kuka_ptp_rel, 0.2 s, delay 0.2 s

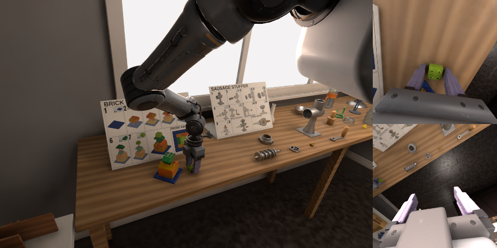R joints -24 134 32 114 -71 35 142, 428 -346 544, 0 0 -100, 0 -100 0, 94. L joints 33 40 -69 78 -59 -34 -136, 392 268 19, -1 0 -100, -91 -42 0, 47. Torso joints 698. Base. Camera -302 386 595, 88 -10 -46, -9 -99 5

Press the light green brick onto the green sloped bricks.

L: PTP_REL {A1 0.02, A2 0.00, A3 -0.05, A4 -0.01, A5 0.03, A6 0.02, A7 -0.15}
L: GRIP(7.4)
